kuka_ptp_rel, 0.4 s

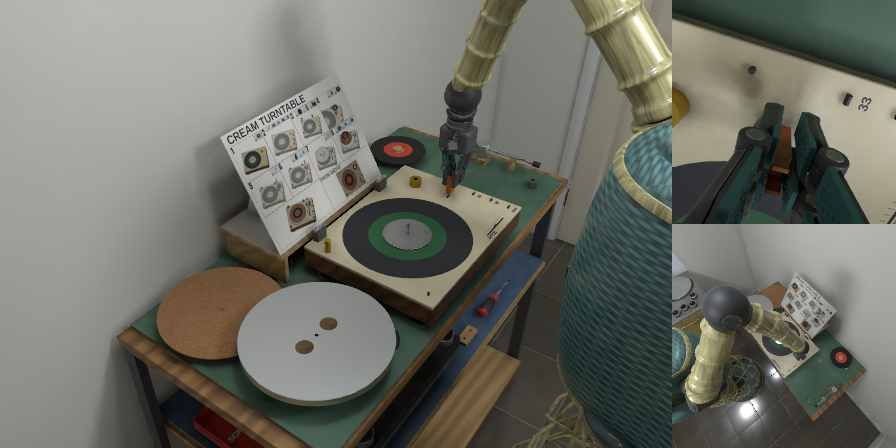R joints 144 -3 -16 122 28 -26 53, 607 -333 152, 0 0 -100, -100 0 0, 13. Torso joints 718. Base. Camera 19 947 1042, 48 -64 -60, -80 -60 -1

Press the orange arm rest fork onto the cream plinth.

PTP_REL {A1 -0.18, A2 0.12, A3 -0.03, A4 -0.17, A5 -0.03, A6 -0.03, A7 -0.03}
GRIP(0.0)
